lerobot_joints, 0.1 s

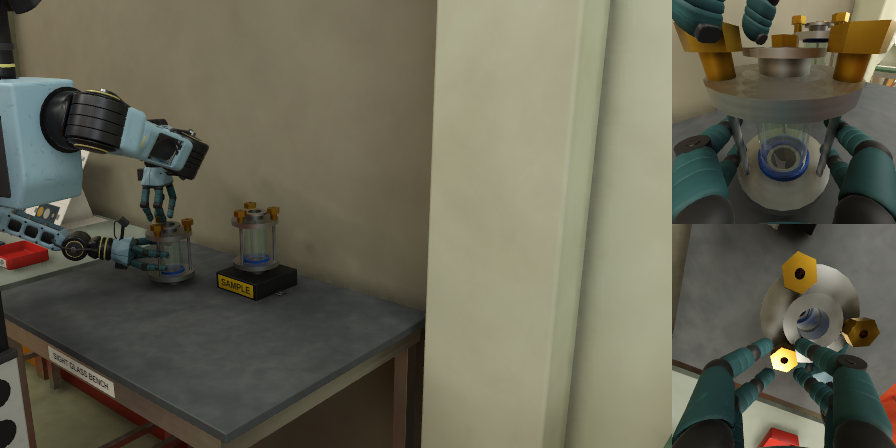R joints 67 -2 -73 63 -119 95 44, 498 56 174, 0 0 -100, -96 -30 0, 22, tips 19 -19 131, 19 19 131, -19 18 131, -19 -19 131. L joints 18 39 -67 89 -142 -16 -92, 470 23 74, 62 -77 -17, -78 -63 0, 84, tips 19 49 131, 19 -51 132, -19 -51 132, -19 50 132. Torso joints 841. Base. Camera -738 -1191 617, 84 48 -27, 50 -87 0
{"right_j1.pos": 67.4, "right_j2.pos": -2.4, "right_j3.pos": -72.5, "right_j4.pos": 63.3, "right_j5.pos": -118.7, "right_j6.pos": 95.1, "right_j7.pos": 43.7, "right_grip.pos": 19, "right_thumb_x.pos": 18.9, "right_thumb_y.pos": -19.0, "right_thumb_z.pos": 131.2, "right_index_x.pos": 18.6, "right_index_y.pos": 18.8, "right_index_z.pos": 131.0, "right_middle_x.pos": -18.6, "right_middle_y.pos": 18.0, "right_middle_z.pos": 130.9, "right_ring_x.pos": -18.6, "right_ring_y.pos": -18.5, "right_ring_z.pos": 130.7, "left_j1.pos": 18.5, "left_j2.pos": 38.8, "left_j3.pos": -66.8, "left_j4.pos": 89.0, "left_j5.pos": -142.5, "left_j6.pos": -15.9, "left_j7.pos": -91.9, "left_grip.pos": 76, "left_thumb_x.pos": 18.5, "left_thumb_y.pos": 49.4, "left_thumb_z.pos": 131.4, "left_index_x.pos": 18.6, "left_index_y.pos": -51.2, "left_index_z.pos": 131.7, "left_middle_x.pos": -18.6, "left_middle_y.pos": -51.1, "left_middle_z.pos": 131.7, "left_ring_x.pos": -18.6, "left_ring_y.pos": 49.6, "left_ring_z.pos": 131.7, "t1.pos": 841.4, "forward.pos": 0.0, "left.pos": 0.0, "turn_left.pos": 0.0}

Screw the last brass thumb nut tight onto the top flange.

{"right_j1.pos": 67.4, "right_j2.pos": -2.4, "right_j3.pos": -72.5, "right_j4.pos": 63.4, "right_j5.pos": -118.7, "right_j6.pos": 95.1, "right_j7.pos": 43.8, "right_grip.pos": 11, "right_thumb_x.pos": 18.9, "right_thumb_y.pos": -14.0, "right_thumb_z.pos": 131.2, "right_index_x.pos": 18.6, "right_index_y.pos": 13.8, "right_index_z.pos": 131.0, "right_middle_x.pos": -18.6, "right_middle_y.pos": 13.0, "right_middle_z.pos": 130.9, "right_ring_x.pos": -18.6, "right_ring_y.pos": -14.5, "right_ring_z.pos": 130.7, "left_j1.pos": 18.2, "left_j2.pos": 38.8, "left_j3.pos": -66.5, "left_j4.pos": 89.3, "left_j5.pos": -142.3, "left_j6.pos": -15.5, "left_j7.pos": -92.0, "left_grip.pos": 62, "left_thumb_x.pos": 18.5, "left_thumb_y.pos": 29.5, "left_thumb_z.pos": 131.6, "left_index_x.pos": 18.6, "left_index_y.pos": -19.1, "left_index_z.pos": 130.7, "left_middle_x.pos": -19.6, "left_middle_y.pos": -22.1, "left_middle_z.pos": 130.7, "left_ring_x.pos": -18.6, "left_ring_y.pos": 23.9, "left_ring_z.pos": 131.2, "t1.pos": 841.4, "forward.pos": -0.1, "left.pos": 0.0, "turn_left.pos": 0.0}
